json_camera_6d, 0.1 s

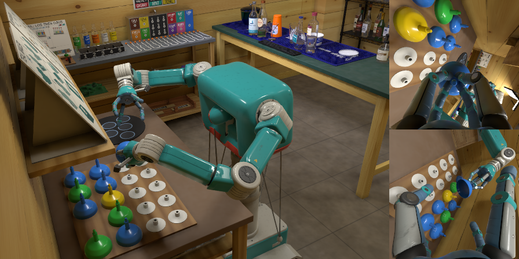R -254 -54 1394, 20 87 -44, -77 -14 -62, 100, tips 0 -57 123, 95 0 110, 0 56 123, -95 0 110. L -235 91 1232, -51 16 85, -86 -20 -48, 10, tips 0 12 123, 12 0 123, 0 -12 123, -12 0 123. Base. Camera 871, -5 -87 -49
{"right": {"position": [-0.254, -0.054, 1.394], "rotation": [0.601, -0.465, -0.651, -0.775, -0.136, -0.618], "gripper": 0.100, "thumb": [0.000, -0.057, 0.123], "index": [0.095, 0.000, 0.110], "middle": [0.000, 0.056, 0.123], "ring": [-0.095, 0.000, 0.110]}, "left": {"position": [-0.235, 0.091, 1.232], "rotation": [-0.096, 0.967, -0.236, -0.856, -0.201, -0.476], "gripper": 0.010, "thumb": [0.000, 0.012, 0.123], "index": [0.012, 0.000, 0.123], "middle": [0.000, -0.012, 0.123], "ring": [-0.012, 0.000, 0.123]}, "base": [0.000, 0.000, 0.000]}

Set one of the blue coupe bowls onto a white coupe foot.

{"right": {"position": [-0.254, -0.045, 1.387], "rotation": [0.601, -0.465, -0.651, -0.775, -0.137, -0.617], "gripper": 0.100, "thumb": [0.000, -0.057, 0.123], "index": [0.097, 0.000, 0.108], "middle": [0.000, 0.057, 0.124], "ring": [-0.097, 0.000, 0.108]}, "left": {"position": [-0.226, 0.067, 1.262], "rotation": [0.063, 0.998, 0.002, -0.807, 0.052, -0.588], "gripper": 0.000, "thumb": [0.000, 0.004, 0.118], "index": [0.000, 0.000, 0.116], "middle": [-0.001, 0.002, 0.115], "ring": [0.002, 0.000, 0.116]}, "base": [0.000, 0.000, 0.000]}
